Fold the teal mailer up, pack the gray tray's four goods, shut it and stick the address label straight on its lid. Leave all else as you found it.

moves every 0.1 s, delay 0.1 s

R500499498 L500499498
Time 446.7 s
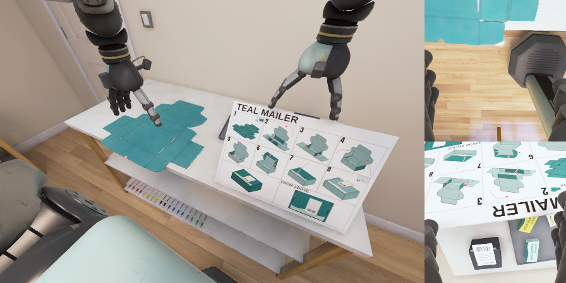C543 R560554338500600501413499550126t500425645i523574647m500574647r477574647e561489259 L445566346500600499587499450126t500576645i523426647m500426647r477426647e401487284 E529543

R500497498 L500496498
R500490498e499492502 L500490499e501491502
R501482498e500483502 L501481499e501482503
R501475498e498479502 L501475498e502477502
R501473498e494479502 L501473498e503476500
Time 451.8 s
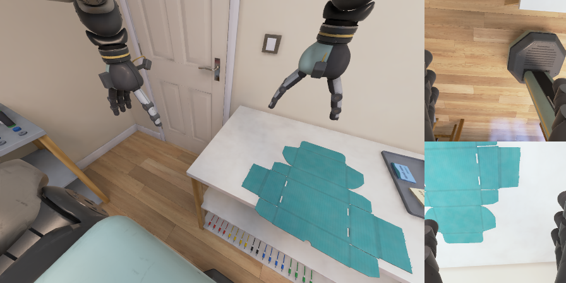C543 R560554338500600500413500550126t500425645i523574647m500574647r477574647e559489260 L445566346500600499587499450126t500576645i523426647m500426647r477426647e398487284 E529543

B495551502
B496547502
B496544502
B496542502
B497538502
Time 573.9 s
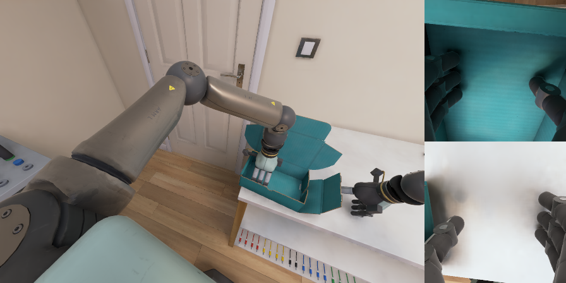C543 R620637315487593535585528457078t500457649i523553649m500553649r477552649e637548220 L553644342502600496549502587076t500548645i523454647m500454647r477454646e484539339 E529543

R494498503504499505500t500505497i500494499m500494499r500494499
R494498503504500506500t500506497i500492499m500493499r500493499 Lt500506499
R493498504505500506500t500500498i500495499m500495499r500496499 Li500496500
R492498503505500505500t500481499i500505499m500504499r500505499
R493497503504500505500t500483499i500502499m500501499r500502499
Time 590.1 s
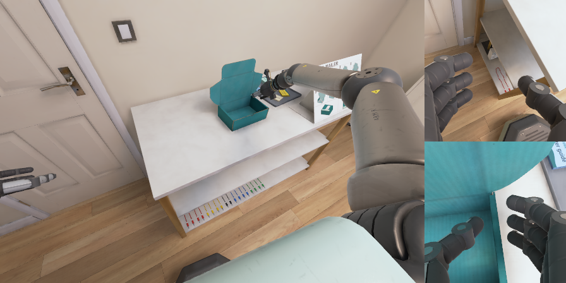C547 R569615449475571566592496539028t500476645i523522647m500522647r477522647e594542327 L381596302514569571599484496050t500535645i523467647m500467647r477467647e363561178 E480547

hold
R500500500
hold
R500497498e496496502 L501497499
R500492498e496491502 L501492499e499494502
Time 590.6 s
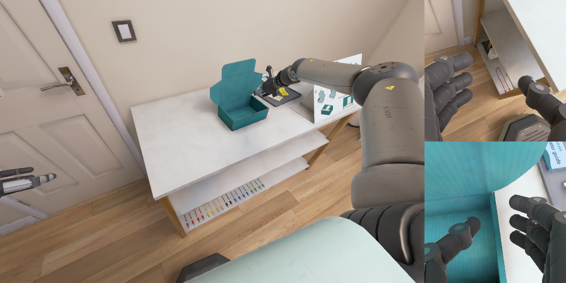C547 R569614449475571566592496539031t500475645i523524647m500524647r477524647e594541327 L381596302514569571599484496050t500535645i523467647m500467647r477467647e363561178 E480547

R500484499e497487502 L500485499e499487502
R501479499e498483502 L500480499e499481502
R501475499e498479501 L500475498e499476502
R500474499e497478501 L500474498e499475502
R500475499e497479501 L501476499e499477502
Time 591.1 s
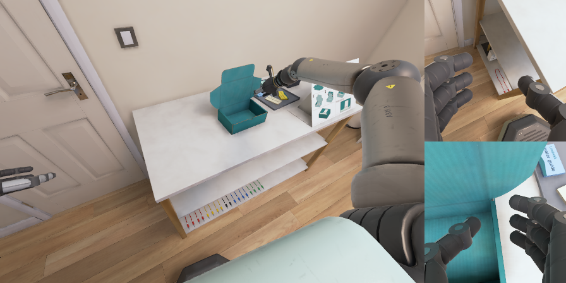C547 R569613449475571566592496539031t500475645i523524647m500524647r477524647e594539327 L380594302514569571599484496050t500535645i523467647m500467647r477467647e362560178 E480547

R500479498e498482501 L501480499e499479502
R500480499e498483502 L500480500e499480502
R501481499e497482502 L500481499e500479501
R501479499e497480502 L500479499e500477500
R500476498e497478501 L500477498e500475502
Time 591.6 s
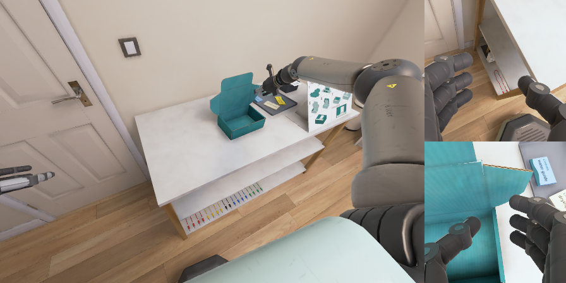C547 R569613449475571566592496539031t500475645i523524647m500524647r477524647e594540327 L381594302514569571599484496050t500535645i523467647m500467647r477467647e362560178 E480547

R500477498e497479501 L500477498e500476501
R500479499e497481502 L501479499e499478501
R500480499e497482502 L501480499e499478502
R500482499e497483502 L500482499e500480501
R500487499e497486502 L500488499e500482500
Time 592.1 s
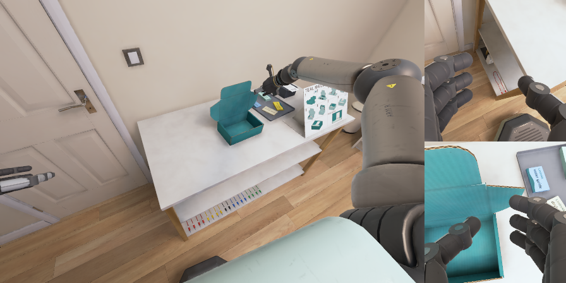C547 R569613449475571566592496539031t500475645i523524647m500524647r477524647e594540327 L381594302514569571599484496050t500535645i523467647m500467647r477467647e362560178 E480547

R501493499 L500494499
hold
hold
hold
R500498498
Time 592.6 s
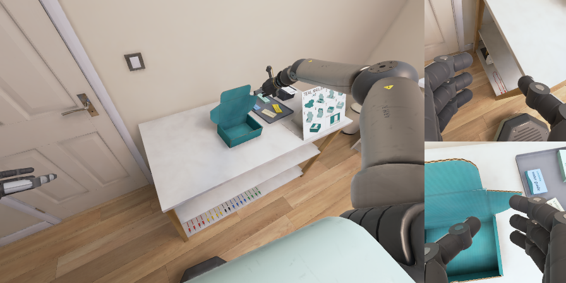C547 R569614449475571566592496539031t500475645i523524647m500524647r477524647e594542327 L381596302514569571599484496050t500535645i523467647m500467647r477467647e363562178 E480547

R500498497500501501500t500499500i500501500m500502500r500502500
R501494489495510508500t500497500i500503500m500503500r500503500
R502490480489520516500t500499500i500501500m500501500r500501500
R503488476486525520500t500496500i500504500m500504500r500504500
R503489475485526521500t500499500i500501500m500501500r500501500
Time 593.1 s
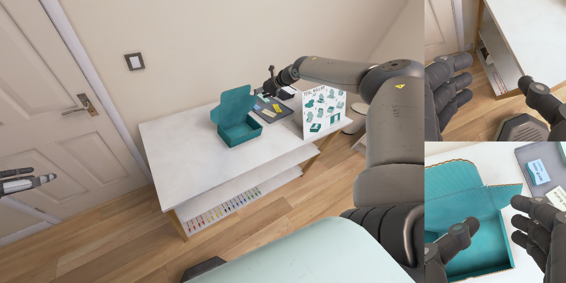C547 R569612443476574563597515520035t500473645i523526647m500526647r477526647e600539323 L381596302514569571599484496050t500535645i523467647m500467647r477467647e363562178 E480547

R503490475485526521500t500495500i500504500m500504500r500504500
R502489476486526521500t500499500i500501500m500501500r500501500
R502489476486526521500t500496500i500504500m500504500r500504500
R503490476485525521500t500499500i500501500m500501500r500501500
R503490475485526521500t500496500i500504500m500504500r500504500
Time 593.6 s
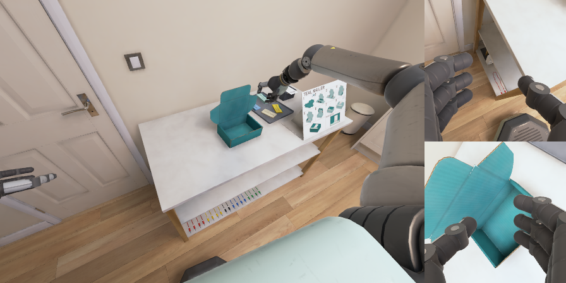C547 R570607430473579555580550466042t500469645i523529647m500530647r477529647e608539317 L381596302514569571599484496050t500535645i523467647m500467647r477467647e363562178 E480547

R503489475485526521500t500499500i500501500m500501500r500501500
R503489475486526521500t500496500i500504500m500504500r500504500
R503490476486526521500t500499500i500501500m500501500r500501500
R503490476485526521500t500495500i500504500m500504500r500504500
R502490476486524520500t500493500i500507500m500506500r500507500
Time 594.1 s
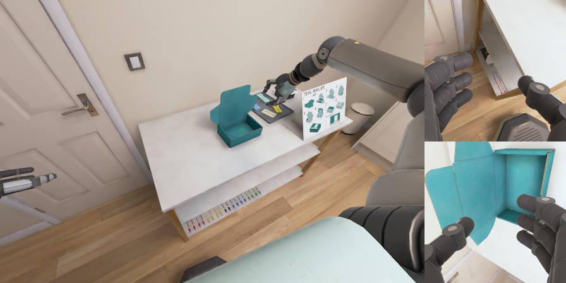C547 R572602417466581548529558423048t500467645i523532647m500532647r477532647e617542310 L380596302514569571599484496050t500535645i523467647m500467647r477467647e362562178 E480547

R501494484491516513500t500490500i500510500m500509500r500510500
R501497494496506505500
Rm500505500 L500499499
hold
hold
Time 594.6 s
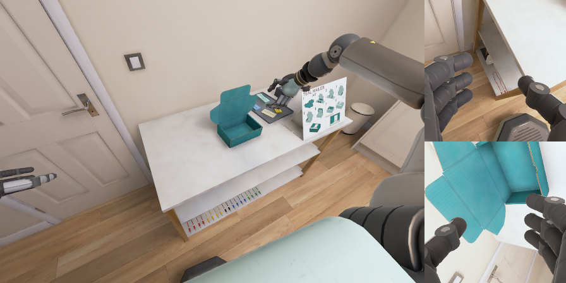C547 R572600412462580546504551414066t500457645i523542647m500541647r477542647e619543307 L380596302514569571599484496050t500535645i523467647m500467647r477467647e362562178 E480547

R500499498 B500498501
B499493504
B498487507
B498482510
B497477513
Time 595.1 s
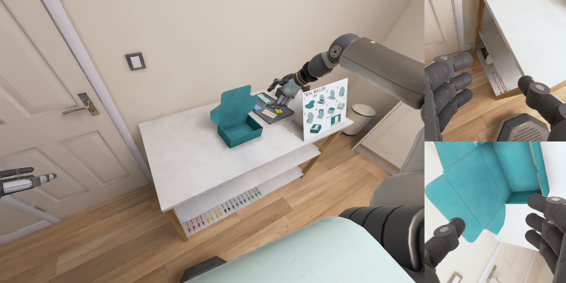C547 R572599412462580546504551414067t500457645i523542647m500542647r477542647e621543308 L381596302514569571599484496050t500535645i523467647m500467647r477467647e365562178 E480547

B496471516
B496466519
B496462522
B496458524
B495454526
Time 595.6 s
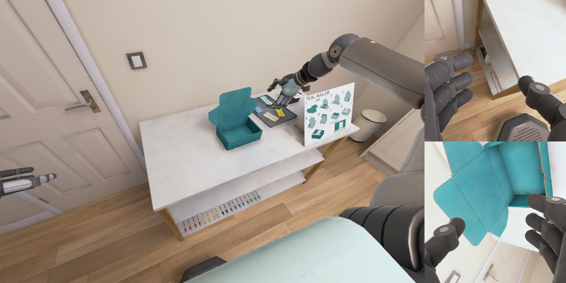C547 R572600412462580546504551414067t500457645i523542647m500542647r477542647e621543309 L381596302514569571599484496050t500535645i523467647m500467647r477467647e365562178 E480547

B494449529
B494445531
B494442532
B494438535
B494437536
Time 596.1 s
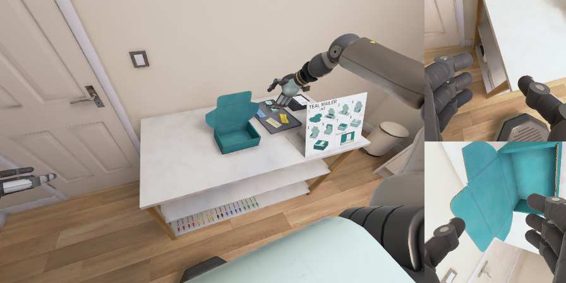C547 R572600412462580546504551414067t500457645i523542647m500542647r477542647e622543310 L381596302514569571599484496050t500535645i523467647m500467647r477467647e367562177 E480547

B494434537
B493430539
B493429540
B493429540
B493427541
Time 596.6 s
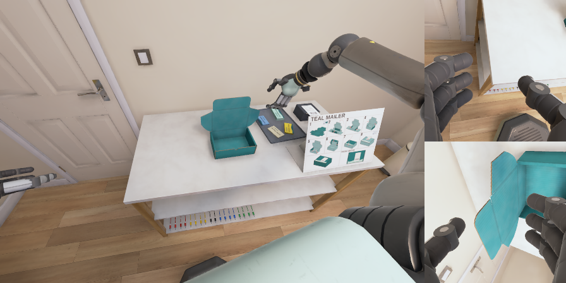C547 R572600412462580546504551414067t500457645i523542647m500542647r477542647e621543310 L380596302514569571599484496050t500535645i523467647m500467647r477467647e367562177 E480547

B493426542
B493425542
B493426541
B493427541
B493428540
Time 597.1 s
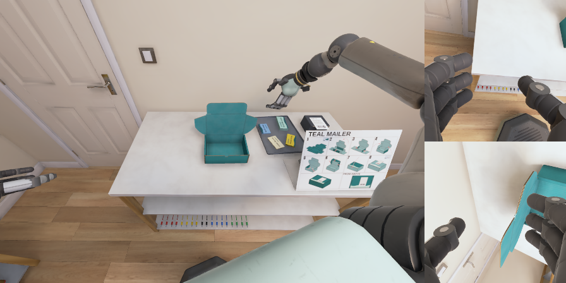C547 R572600412462580546504551414067t500457645i523542647m500542647r477542647e621543310 L380596302514569571599484496050t500535645i523467647m500467647r477467647e367562177 E480547

B494431539
B494432538
B494435537
B493437536
B494439535
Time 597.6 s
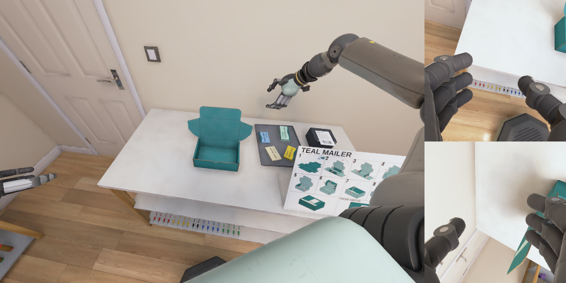C547 R572600412462580546504551414067t500457645i523542647m500542647r477542647e621543310 L380596302514569571599484496050t500535645i523467647m500467647r477467647e366562177 E480547

B494443532
B494446530
B494450528
B495454526
B496459523
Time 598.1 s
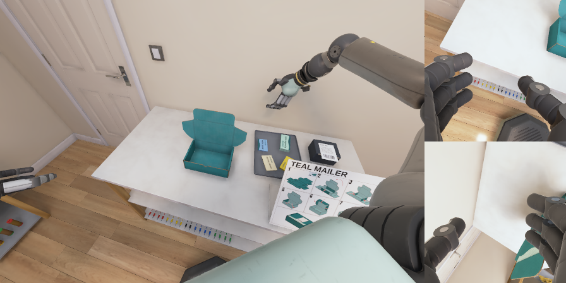C547 R572600412462580546504551414067t500457645i523542647m500542647r477542647e620543309 L380596302514569571599484496050t500535645i523467647m500467647r477467647e364562177 E480547

B496463521
B496467519
B497473515
B498478512
B498484509
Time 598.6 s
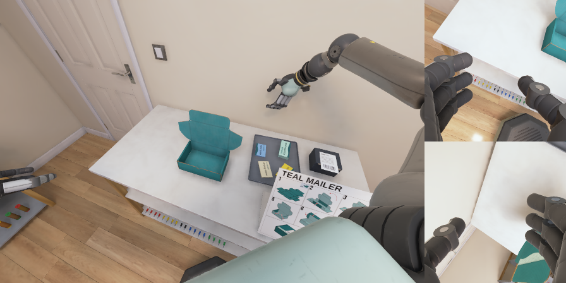C547 R572600412462580546504551414067t500457645i523542647m500542647r477542647e619543308 L380596302514569571599484496050t500535645i523467647m500467647r477467647e363562178 E480547

B498489507
B499494504
hold
hold
hold
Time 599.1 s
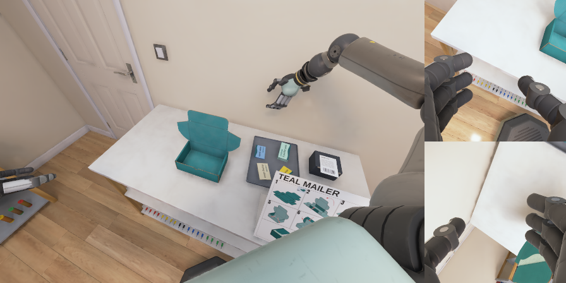C547 R572600412462580546504551414067t500457645i523542647m500542647r477542647e619543307 L380596302514569571599484496050t500535645i523467647m500467647r477467647e362562178 E480547

hold
hold
hold
R508512494495514502500
R516525489490528504500
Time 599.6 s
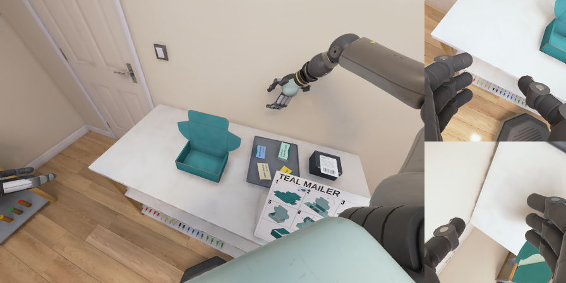C547 R572600412463581546502550414067t500457645i523542647m500542647r477542647e620544307 L381596302514569571599484496050t500535645i523467647m500467647r477467647e362562178 E480547

R519530487489533505500
R519529487489533505500
R519529488488533505500
R519529489488533505500
R519529488488534505500
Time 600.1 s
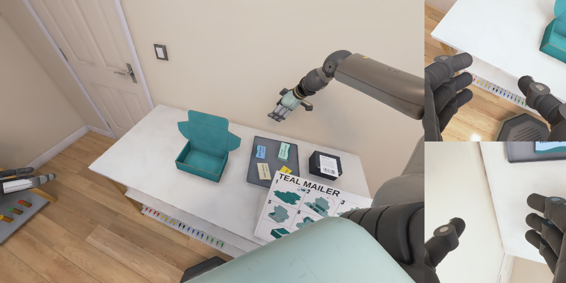C547 R583617406483588544445529421067t500457645i523542647m500542647r477542647e621548306 L380596302514569571599484496050t500535645i523467647m500467647r477467647e362562178 E480547

R519529488488534505500
R519529488488533505500e490502511
R520530488488533505500e488501513
R520529489488533504500
R520530488488534504500
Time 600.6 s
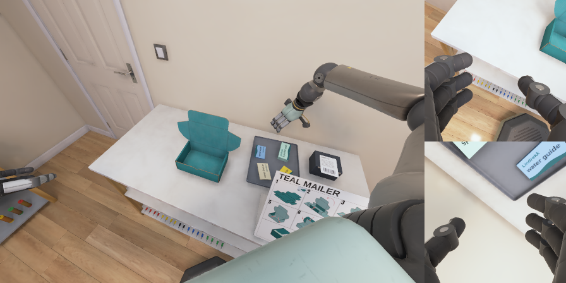C547 R594634400497596529406508466067t500457645i523542647m500542647r477542647e616550311 L381596302514569571599484496050t500535645i523467647m500467647r477467647e362562178 E480547

R519529489488534505500
R520529489488533505500
R520532489488533505500
R519534489489531504500
R514540492492523503500
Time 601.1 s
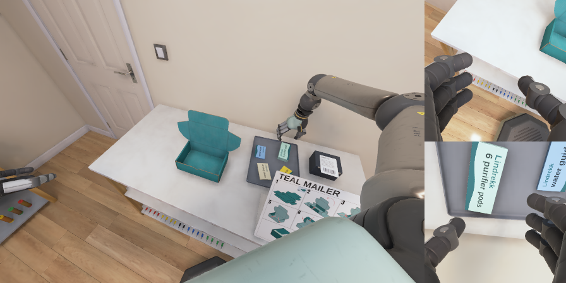C547 R605652393499600507404497528067t500457645i523542647m500542647r477542647e606557320 L381596302514569571599484496050t500535645i523467647m500467647r477467647e362562178 E480547

R507541495496512502500
R503526497499505501500
hold
hold
R500498499
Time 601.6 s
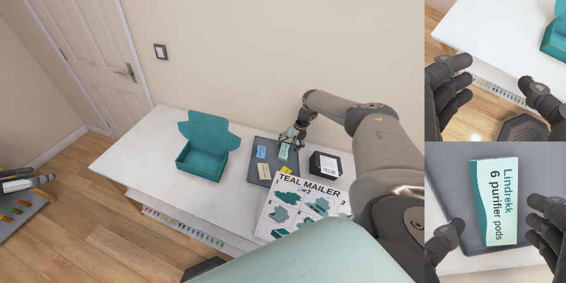C547 R608665391497600501410497544068t500457645i523542647m500542647r477542647e601564323 L381596302514569571599484496050t500535645i523467647m500467647r477467647e362562178 E480547

hold
hold
R499501499
R498509498500501500500
R497518498
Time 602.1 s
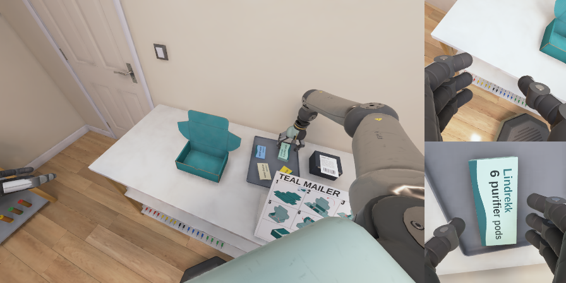C547 R608666392497600501410497544068t500457645i523542647m500542647r477542647e600566323 L381596302514569571599484496050t500535645i523467647m500467647r477467647e362562178 E480547

R498522498500501500500
R499520499
R500513499
R499506499
R500502498
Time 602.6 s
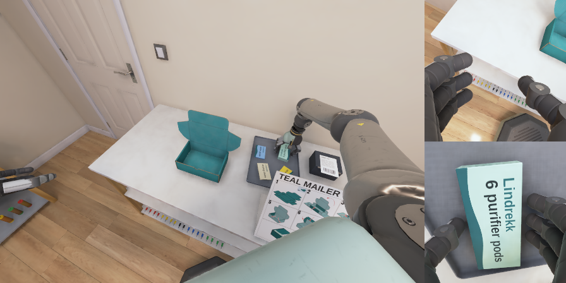C547 R607675392497600501411497545068t500457645i523542647m500542647r477542647e595571325 L381596302514569571599484496050t500535645i523467647m500467647r477467647e363562178 E480547

Rt500502500i500498500m500498500r500498500
Rt500506500i500495500m500495500r500495500
R500502499t500509500i500492500m500491500r500491500
Rt500512500i500489500m500489500r500489500
Rt500503500i500499500m500499500r500499500
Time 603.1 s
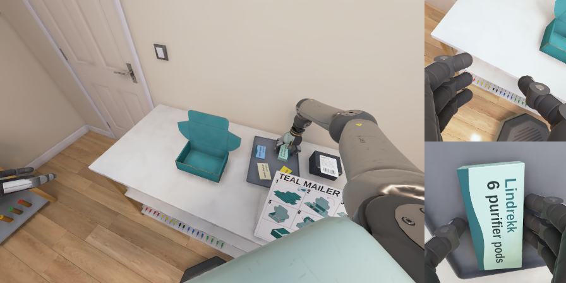C547 R607676392498600501411498546059t500459645i523537647m500536647r477537647e595571325 L381596302514569571599484496050t500535645i523467647m500467647r477467647e363562178 E480547

Rt500507499i500499499m500499499r500499499
Rt500507499i500499499m500498499r500499499
hold
Rt500507500i500498500r500498500
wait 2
R499493499
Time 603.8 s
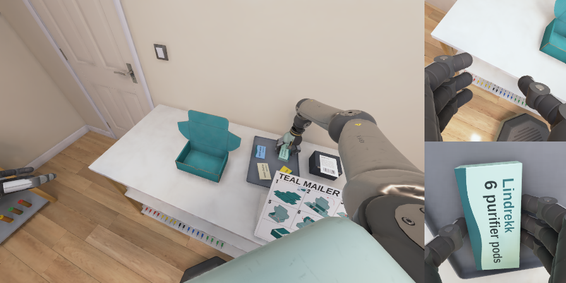C547 R608676392499600501411498546052t500463644i523533646m500533646r477533646e595571325 L381596302514569571599484496050t500535645i523467647m500467647r477467647e363562179 E480547

R498484499i500498500
R498466498i500497500m500497500r500497500
R494452494
R480457485
R465471476500499500500
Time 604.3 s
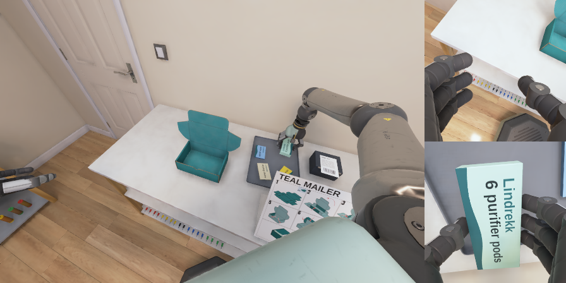C547 R603659389497600502411497545051t500464645i523533647m500533646r477533646e607561319 L381596302514569571599484496050t500535645i523467647m500467647r477467647e362562178 E480547

R456483472
R453489471
R452492470499499500500e506495495
R453492470
R452491470500499500500
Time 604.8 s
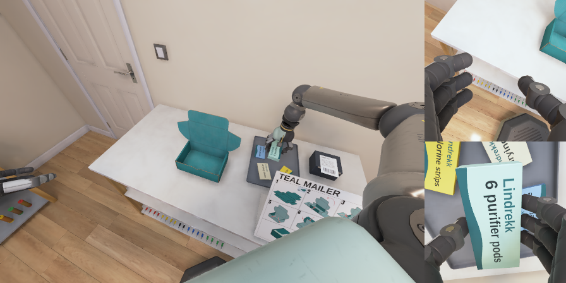C547 R578653374498600501410498544051t500464645i523533647m500533646r477533647e614558313 L380596302514569571599484496050t500535645i523467647m500467647r477467647e362562178 E480547

R454492470
R454492470500499501500
R453492470e489497510
R452491470e484489515
R453491471499499500500e480485518 Le499499502
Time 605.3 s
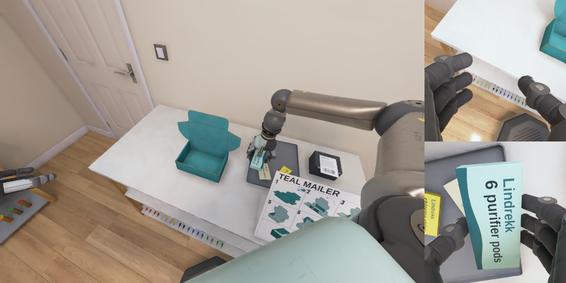C547 R552649359498600502410497543051t500464645i523533647m500533646r477533647e610556317 L381596302514569571599484496050t500535645i523467647m500467647r477467647e362562178 E480547

R454492471e476485520
R453491473500499500500e471484521
R451493479e463485523 Le500500500
R448495487500498501500e457491523
R448498499e453498522 Le499501502
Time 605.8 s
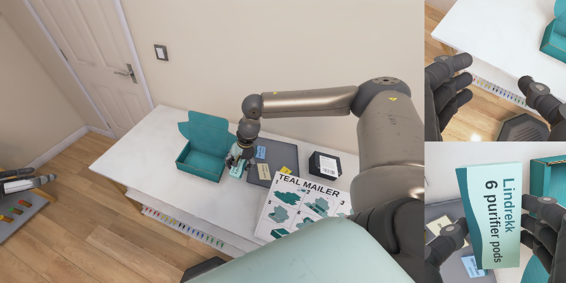C547 R525645347498600502409497541051t500464645i523533647m500533646r477533647e592548329 L381595302514569572599484496050t500535645i523467647m500467647r477467647e362562179 E480547

R447499511500498500500
R451503521500498500500e446496517
R456506526499498500500e448494513
R456503532500498501500e449497509
R459506533501498501500e448504505
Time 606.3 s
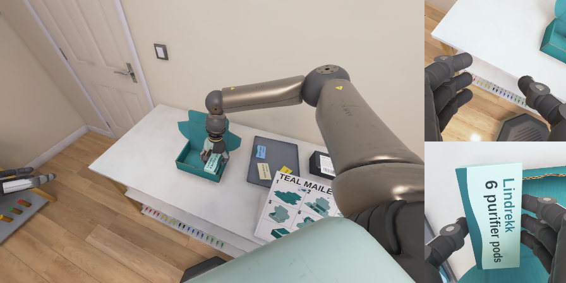C547 R498647359498600501407498538051t500464645i523533647m500533646r477533647e564547337 L381596302514569571599484496050t500535645i523467647m500467647r477467647e363562178 E480547

R470514534e455512502
R481518534501499501500e464513500
R493513522
hold
hold
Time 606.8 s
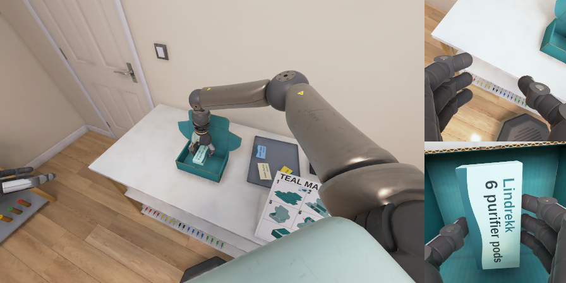C547 R488654372497600501407497536051t500464645i523533647m500533646r477533647e549551337 L381596302514569571599484496050t500535645i523467647m500467647r477467647e363562178 E480547

hold
R501499499
hold
R501510499
R501527499
